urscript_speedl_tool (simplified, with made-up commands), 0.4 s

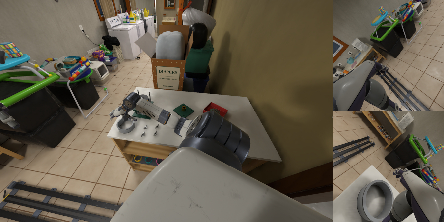R -287 583 481, 1 99 15, -100 0 7, 96, tips 16 -36 108, 21 129 108, 4 128 110, -15 123 109, -31 110 97. L -487 256 225, 0 100 0, 85 0 -52, 96, tips 15 12 123, 21 -106 124, 4 -106 125, -13 -107 122, -28 -104 102. Base. Head -58 46. Camera 661, 0 72 70, 100 0 0

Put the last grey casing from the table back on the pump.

right: speedl(in_tool([0.004, 0.000, 0.027, 0.00, 0.00, 0.00]), a=5)
right: rq_move(0)
right: set_thumb([0.000, 0.008, 0.008])
right: set_index([0.000, -0.011, 0.012])
right: set_middle([0.000, -0.014, 0.012])
right: set_ring([0.002, -0.011, 0.009])
right: set_little([0.004, -0.008, 0.010])
left: speedl(in_tool([0.000, 0.000, 0.000, 0.00, 0.00, 0.00]), a=5)
left: rq_move(0)
left: set_thumb([0.000, 0.000, 0.000])
left: set_index([0.000, 0.000, 0.000])
left: set_middle([0.000, 0.000, 0.000])
left: set_ring([0.000, 0.000, 0.000])
left: set_little([0.000, 0.000, 0.000])
set_base([0.000, 0.000, 0.000])
set_head([0.00, 0.00])
